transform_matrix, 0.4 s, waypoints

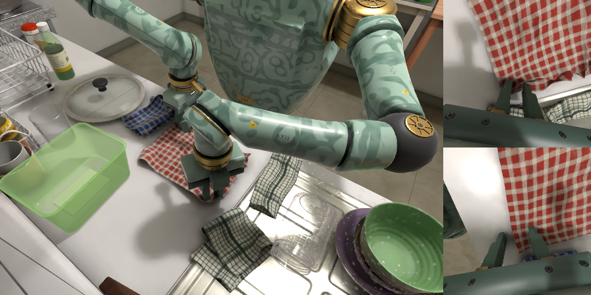R 377 -54 311, 0 1 -100, 100 1 0, 40. L 527 143 324, 0 0 -100, -84 54 0, 20. Base. Camera 770 324 810, -55 -37 -75, -58 82 2
right matrix: -0.011 1.000 0.002 0.377 1.000 0.011 0.009 -0.054 0.009 0.002 -1.000 0.311; gripper: 0.040
left matrix: -0.538 -0.843 0.005 0.527 -0.843 0.538 -0.001 0.143 -0.002 -0.004 -1.000 0.324; gripper: 0.020
base: 0.000 0.000 0.000

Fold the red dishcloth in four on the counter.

right matrix: -0.011 1.000 -0.004 0.377 1.000 0.011 0.005 -0.055 0.006 -0.004 -1.000 0.310
left matrix: -0.534 -0.846 0.004 0.541 -0.846 0.534 -0.001 0.161 -0.002 -0.004 -1.000 0.337
